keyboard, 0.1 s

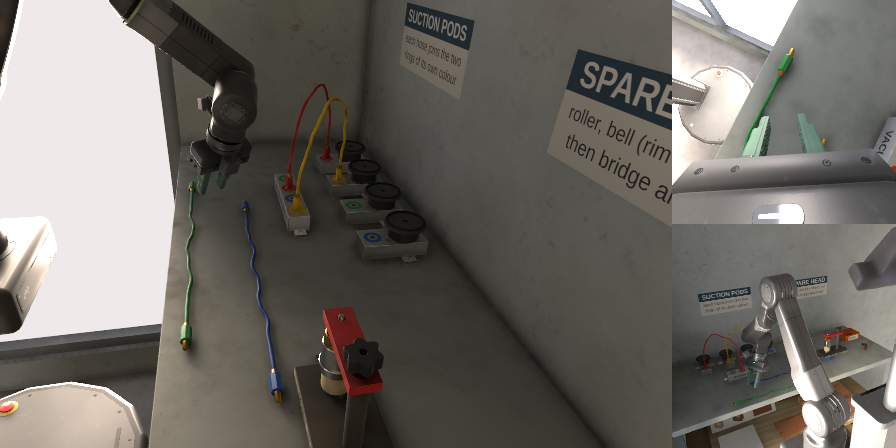R -235 429 880, -33 89 32, 70 0 71, 35. Base. Camera 483, 3 50 87, 100 -6 0

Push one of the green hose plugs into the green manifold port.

> a8 r1 w8 i1 e4 j1
